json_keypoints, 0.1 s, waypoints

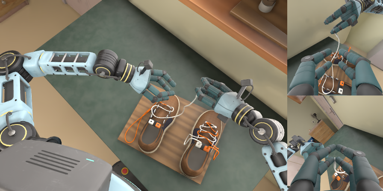R 481 -113 372, 38 87 -33, 61 -50 -62, 0, tips 18 -5 131, 19 8 131, -19 7 131, -19 -9 131. L 431 -18 336, 21 -87 -44, -94 -31 17, 16, tips 18 16 131, 19 -16 131, -19 -16 131, -19 16 131. Base. Camera 149 -127 1025, 31 23 -92, 48 -88 -6
{"right": {"points": [435.5, -217.2, 411.8, 474.6, -108.3, 378.4, 486.8, -118.2, 366.1], "thumb": [18.5, -4.7, 131.0], "index": [18.6, 8.5, 130.6], "middle": [-18.6, 7.5, 130.9], "ring": [-18.6, -9.3, 131.0]}, "left": {"points": [405.6, 86.8, 388.2, 413.9, -23.8, 339.0, 448.0, -12.5, 332.9], "thumb": [18.3, 16.4, 131.4], "index": [18.6, -16.2, 131.4], "middle": [-18.6, -16.0, 131.2], "ring": [-18.6, 16.4, 131.5]}, "base": [0.0, 0.0, 0.000]}

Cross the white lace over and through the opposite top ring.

{"right": {"points": [430.3, -225.3, 428.2, 453.6, -108.6, 409.9, 471.9, -114.7, 404.6], "thumb": [18.5, -2.5, 129.8], "index": [18.6, 4.2, 129.5], "middle": [-18.6, 2.3, 128.9], "ring": [-18.6, -4.8, 129.3]}, "left": {"points": [387.2, 57.8, 393.3, 409.1, -56.6, 359.2, 441.7, -42.7, 352.7], "index": [18.6, -16.3, 131.3], "middle": [-18.6, -15.6, 131.1], "ring": [-18.6, 16.5, 131.4]}, "base": [0.2, 0.2, 0.000]}
